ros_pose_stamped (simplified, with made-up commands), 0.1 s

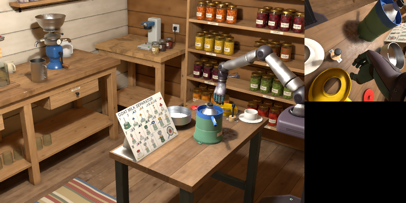R 621 -114 125, 7 -33 -94, -23 91 -34, 23, tips 15 27 124, 21 66 125, 4 66 125, -13 66 121, -27 68 109. Base. Camera -487 2166 1178, 56 -73 -39, -80 -60 0
pose: {position: {x: 0.6210, y: -0.1138, z: 0.1250}, orientation: {x: -0.121, y: 0.978, z: -0.171, w: 0.016}}
gripper: {position: 0.0233}
thumb: {thumb_x: 0.0151, thumb_y: 0.0275, thumb_z: 0.1239}
index: {index_x: 0.0209, index_y: 0.0660, index_z: 0.1254}
middle: {middle_x: 0.0040, middle_y: 0.0657, middle_z: 0.1253}
ring: {ring_x: -0.0126, ring_y: 0.0661, ring_z: 0.1213}
little: {little_x: -0.0272, little_y: 0.0685, little_z: 0.1088}
base: {forward: 0.0000, left: 0.0000, turn_left: 0.000}

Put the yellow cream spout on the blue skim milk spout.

pose: {position: {x: 0.6235, y: -0.1314, z: 0.0730}, orientation: {x: -0.131, y: 0.976, z: -0.172, w: 0.023}}
gripper: {position: 0.0239}
thumb: {thumb_x: 0.0150, thumb_y: 0.0270, thumb_z: 0.1239}
middle: {middle_x: 0.0040, middle_y: 0.0658, middle_z: 0.1254}
ring: {ring_x: -0.0121, ring_y: 0.0659, ring_z: 0.1217}
little: {little_x: -0.0276, little_y: 0.0678, little_z: 0.1088}
base: {forward: -0.0001, left: 0.0001, turn_left: 0.000}
